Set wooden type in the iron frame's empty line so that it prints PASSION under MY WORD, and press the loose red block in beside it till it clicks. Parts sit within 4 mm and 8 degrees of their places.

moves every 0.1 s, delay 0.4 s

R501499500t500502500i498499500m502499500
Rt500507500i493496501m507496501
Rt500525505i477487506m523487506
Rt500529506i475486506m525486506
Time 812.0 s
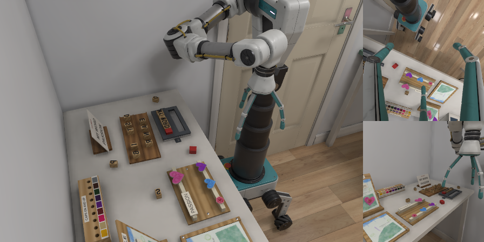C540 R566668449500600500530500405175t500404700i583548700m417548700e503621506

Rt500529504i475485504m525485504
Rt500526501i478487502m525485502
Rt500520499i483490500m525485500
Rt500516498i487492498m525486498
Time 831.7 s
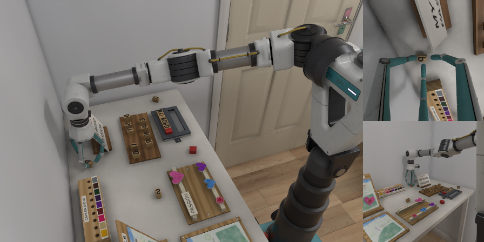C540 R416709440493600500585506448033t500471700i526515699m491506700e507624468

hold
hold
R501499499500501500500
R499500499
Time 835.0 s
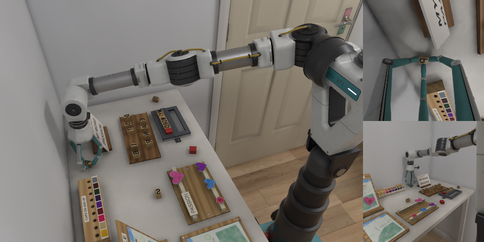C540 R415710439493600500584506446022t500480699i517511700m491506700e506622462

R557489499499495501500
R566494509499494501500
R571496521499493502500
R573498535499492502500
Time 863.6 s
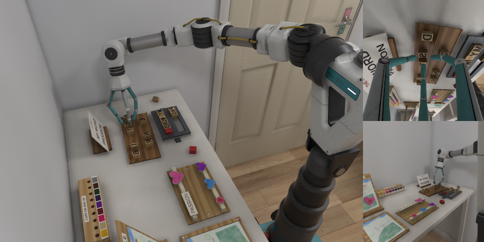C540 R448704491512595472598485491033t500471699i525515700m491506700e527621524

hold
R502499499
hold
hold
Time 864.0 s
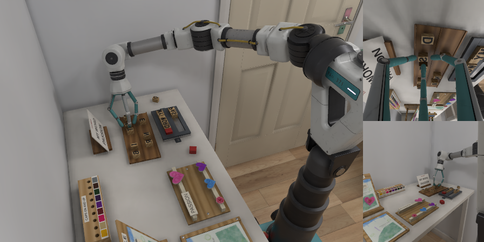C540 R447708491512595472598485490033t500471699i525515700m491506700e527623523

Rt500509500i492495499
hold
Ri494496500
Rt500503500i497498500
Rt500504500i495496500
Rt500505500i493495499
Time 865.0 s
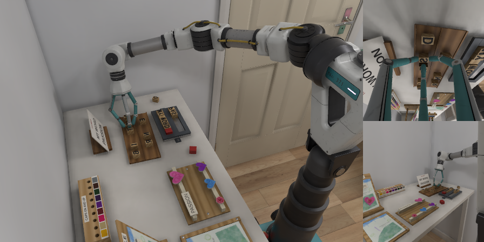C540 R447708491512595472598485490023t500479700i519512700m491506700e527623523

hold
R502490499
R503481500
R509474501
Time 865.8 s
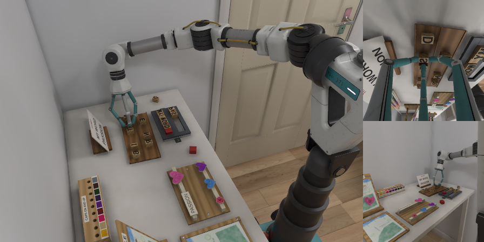C540 R447707491512595472598485490022t500480700i517511700m491506700e527622523

R577497519497502506500
R580497518497502505500
R580497517497502505500
R575498516497502505500
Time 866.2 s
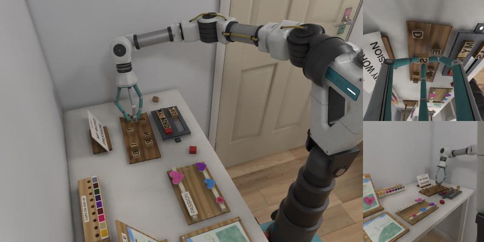C540 R456700494509595471599487489022t500480700i517511700m491506700e536618534

R566499514497502504500
R551500511497502503500
R535500507498501502500
R520499503
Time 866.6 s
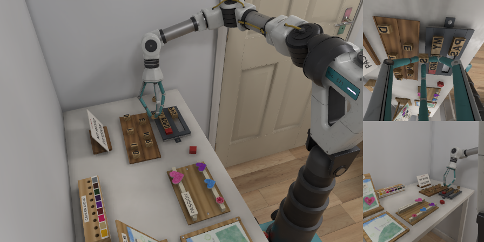C540 R478700500502595469599494487022t500480700i517511700m491506700e559609551

R510499501
R504499500
hold
hold
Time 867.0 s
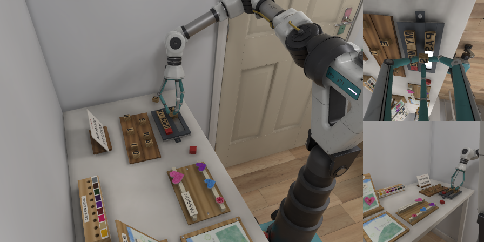C540 R496700504497594466599498485022t500480700i517511700m491506700e576598557

hold
hold
hold
hold
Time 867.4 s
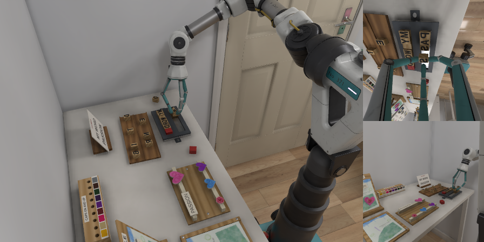C540 R498700504497594466599498485022t500480700i517511700m491506700e578597557

R500499499
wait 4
R500502499500500501500
R500506499500499501500
R500510499
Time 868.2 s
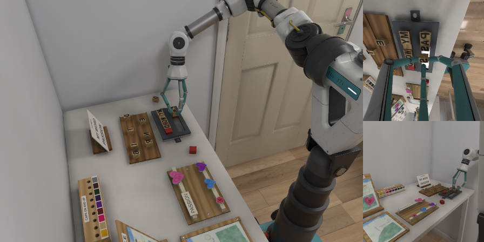C540 R498701504497594466599498485022t500480700i517511700m491506700e578597557

R501512500
R501511500500500501500
R503508500
R504505500
R505502500501500500500
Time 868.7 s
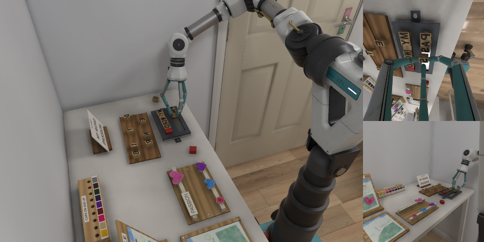C540 R497703504496594466599499486022t500480700i517511700m491506700e577597557

R503501500502500496500
R499501499503500492500
R495502499504500489500
R494502499505500488500
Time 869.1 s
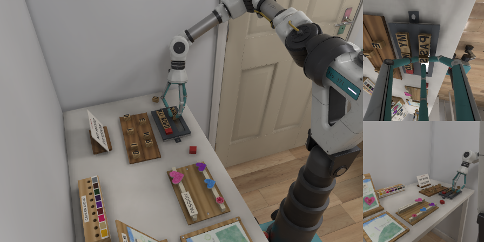C540 R498706504496594466599499486022t500480700i517511700m491506700e576598557

R495501499504500491500
hold
hold
hold
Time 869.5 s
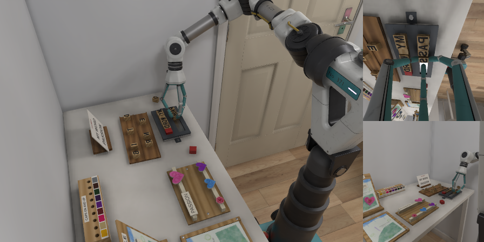C540 R498707505503595468599492486022t500479700i517511700m491506700e573600556

hold
Rt500489500i507504500
Rt500485499i513507500
R501499500500500500500t500485499i515509500
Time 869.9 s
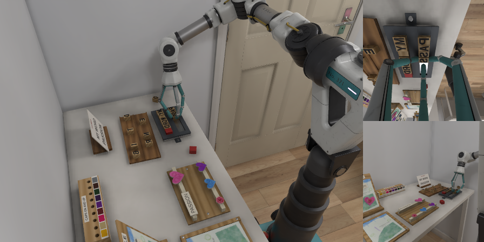C540 R497707505509595471598486485022t500480700i517511700m491506700e568604555

Rt500496500i506503500
Rt500504500i497498500
Rt500506500i494496500
Rt500504500i496497500
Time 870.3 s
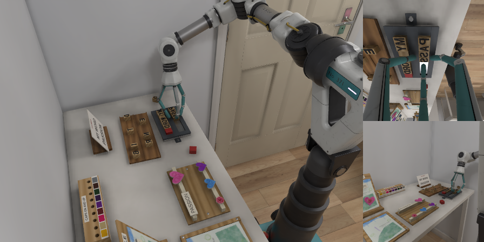C540 R497707505509595471598486485037t500467700i526516700m491506700e568604555

Rt500502500
hold
hold
R501491499
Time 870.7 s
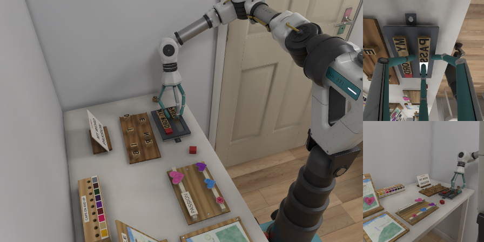C540 R497707505509595471598486485035t500470699i526516700m491506700e568604555

R500484498
R496482494501500500500
R491485487502501500500
R480490473505502501500
R468494460507503502500
R460497449509503502500e452528476
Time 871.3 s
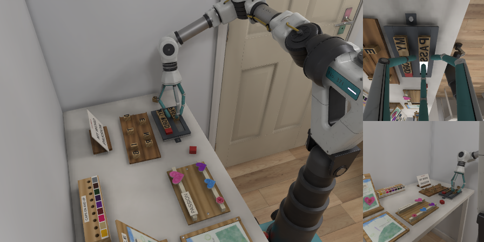C540 R497706505509595471598486485034t500471699i525515700m491506700e568604555

R455498444510503503500e445528469
R453498442511503503500
R453497441512504504500
R453497441512504504500
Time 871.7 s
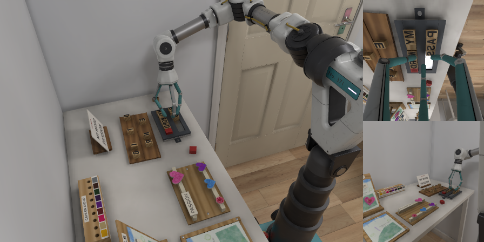C540 R492702499509596474598487483034t500471699i525515700m491506700e564607553

R453497441511504504500
R457499446510504504500
R462501452509503503500
R472502464507502503500
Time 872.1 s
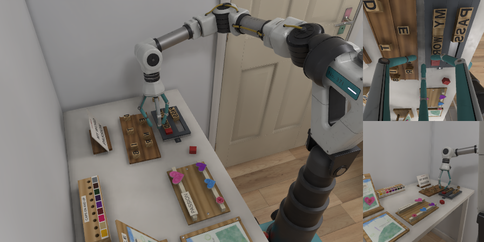C540 R477703483506599485597491479034t500471699i525515700m491506700e546616542

R481502475505502502500
R490501486
hold
hold
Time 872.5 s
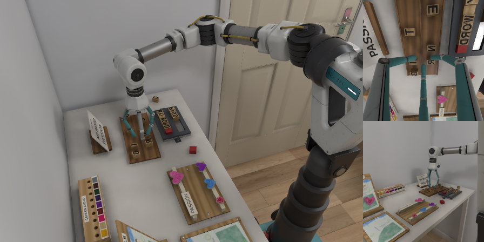C540 R463703466502600496596497474034t500471699i525515700m491506700e529621526

hold
hold
R501505499500499501500
R502511499
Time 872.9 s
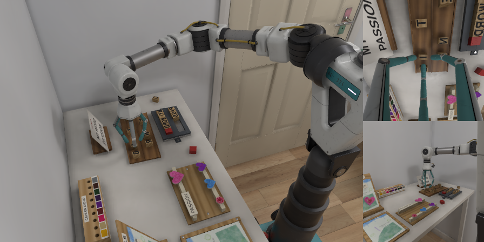C540 R457704460501600500596499472034t500471699i525515700m491506700e524622519

R502515499500499501500
R501514499
R501509499
hold
hold
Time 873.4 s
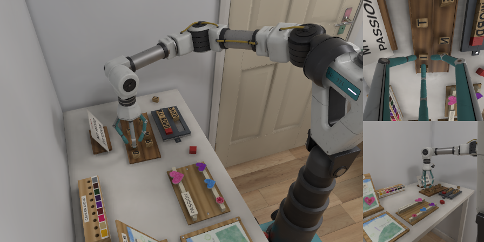C540 R457705460500600500596500473034t500471699i525515700m491506700e524622519

hold
hold
Rt500509500i492495500
hold
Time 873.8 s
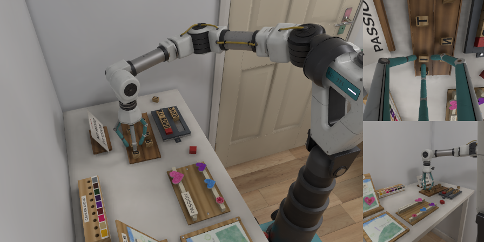C540 R457709460500600500596500473034t500471699i525515700m491506700e524624518

Rt500507500
Rt500503500i497498499
Rt500504500i495497499
Rt500506500i494495498
Rt500506499i493493497
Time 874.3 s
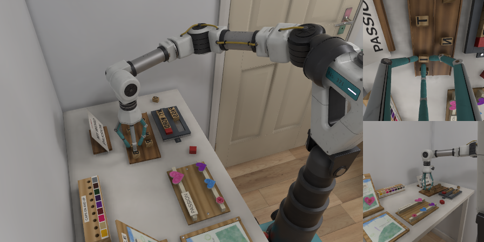C540 R457709460500600500596500473024t500478699i520512700m491506700e524624518

Rt500507498i493491497
Rt500507497i493489496
Rt500507496i493488496
hold
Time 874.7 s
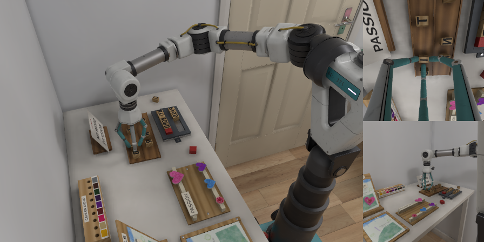C540 R457709460500600500596500473023t500479700i518512700m491506700e524624518

hold
hold
R502490499
R502481500
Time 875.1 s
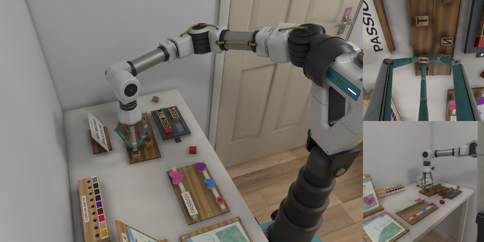C540 R457709460500600500596500473022t500480699i518511699m491506700e524624518

R506473504500499501500
R513471510
R525478522499498502500
R537486533499498503500
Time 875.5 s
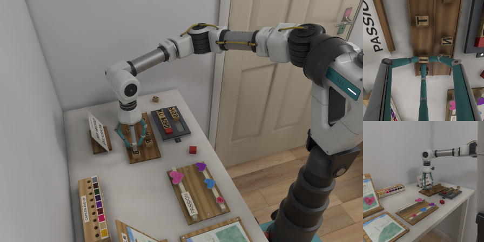C540 R457709460500600500596500473022t500479698i518511699m491506700e524624518

R547494542498498504500
R552497546498497505500
R554498548498497505500
R554498548498497505500
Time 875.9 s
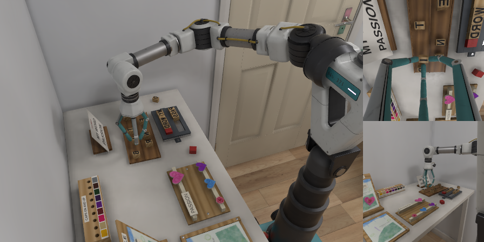C540 R460701463498600500597501474022t500479698i518511699m491506700e527621523

R554498548498497505500
R554499547499497505500
R550500544499497504500
R545501539499497503500
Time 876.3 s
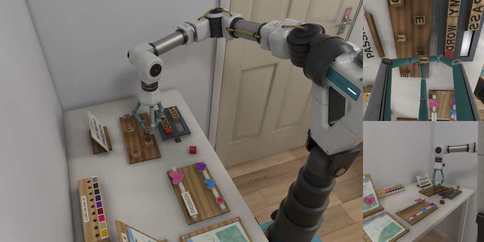C540 R474700476493600498597506477022t500479698i518511699m491506700e542616540

R534502529499498502500
R524502520
R514501510499499501500
hold
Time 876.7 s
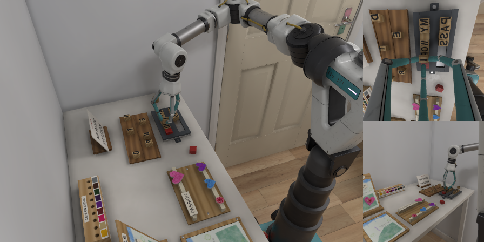C540 R490700491487599496597512480022t500479698i518511699m491506700e563606552

hold
hold
hold
R502503499501499499500
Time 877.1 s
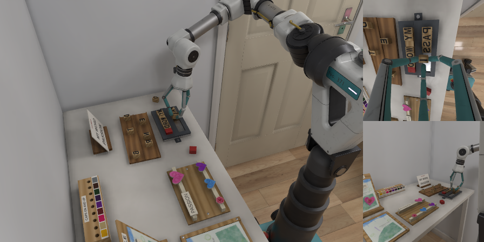C540 R499701499485599495597514481022t500479698i518511699m491506700e574600556

R502507499502497499500
R502511499
R502513499
R502511500
R503508500
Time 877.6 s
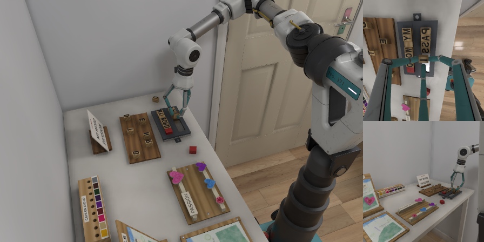C540 R499701499485599494597514482022t500479698i518511699m491506700e575599557

R504505500
R505502500501500499500
R502501500502500496500
R499501500503500492500
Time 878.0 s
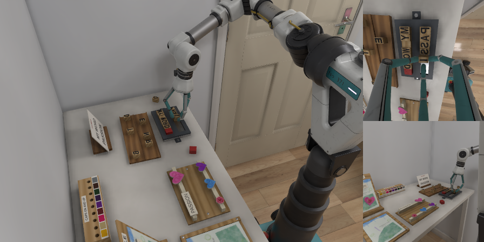C540 R500705499486599495598513485022t500479698i518511699m491506700e573600556

R495503499504500489500
R494503500504500487500
R496502499
R498500499502500494500
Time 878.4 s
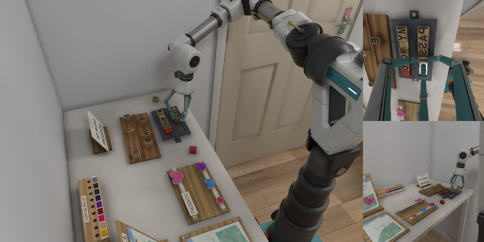C540 R500707500487599496598512485022t500479698i518510699m491506700e572601556

hold
hold
hold
hold
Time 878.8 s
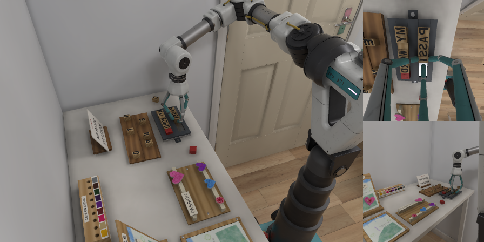C540 R499708500499600500599501485022t500479698i518510699m491506700e565606553

hold
R501499500
R501499501
hold
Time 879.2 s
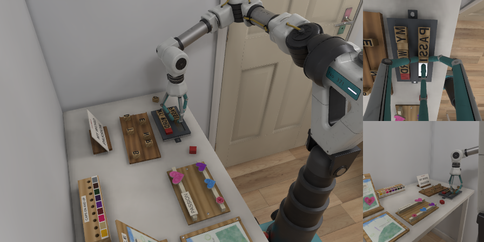C540 R499708500501600501599499485022t500479698i518510699m491506700e564607553

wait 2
Rt500488500i510506500
Rt500485500i515508500
Rt500484500i515509500
Rt500497500i504503500
Rt500505501i496498500
Rt500507501i494496500
Rt500505501i495497500
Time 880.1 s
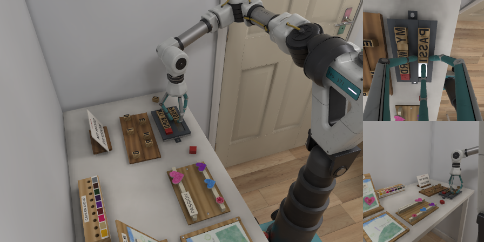C540 R499708501501600501599499485034t500469698i525515699m491506700e564607553

hold
hold
hold
R501499499
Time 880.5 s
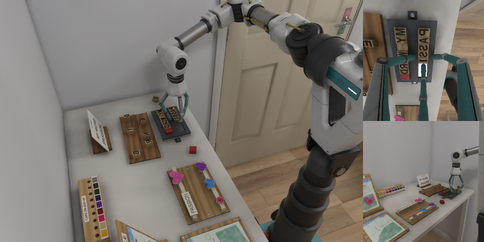C540 R499708501501600501599499485036t500469699i528516699m491506700e564607553

hold
hold
R502499498
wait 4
R501491500
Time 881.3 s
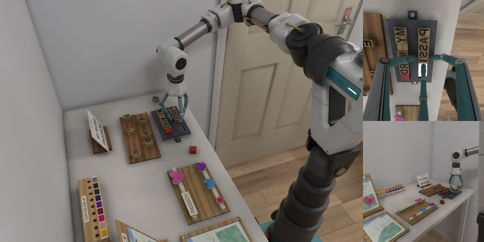C540 R499708500501600501599499485033t500471700i525515699m491506700e564607553

R500484501500501500500
R497480505501504500500
R492482512501508500500
R482487526502516500500
R472492540503523500500
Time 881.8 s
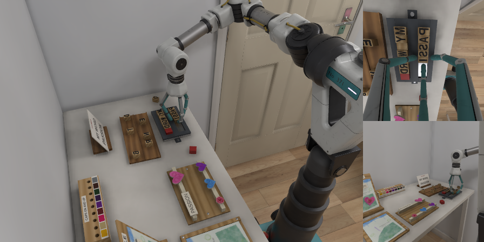C540 R499708500501600501599499485033t500471700i525515699m491506700e564607553

R465496551504530500500
R462498556505533500500
R460498558505534501500
R460498558506534501500
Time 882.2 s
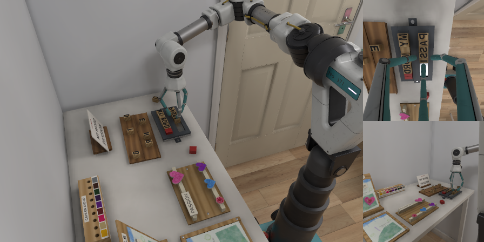C540 R497703504502600501598499478033t500471700i525515699m491506700e565605553

R463501554505532502500e480508491
R468504548505528502500
R476505537504522502500
R484504526504515501500
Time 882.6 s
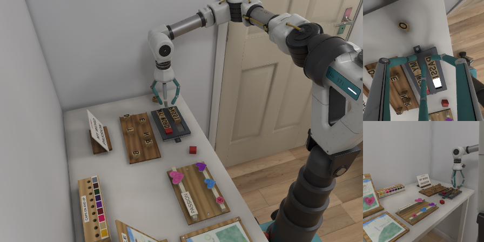C540 R485702521503600505585500447033t500471700i525515699m491506700e562607552

R492503514
R497501506502504501500
hold
hold
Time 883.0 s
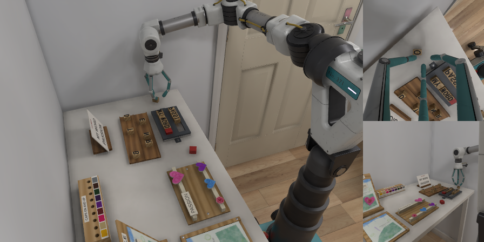C540 R474704537504600508564503423033t500471700i525515699m491506700e557609549

hold
R501501499500496500500
R501504498499492500500
R501510498499492500500
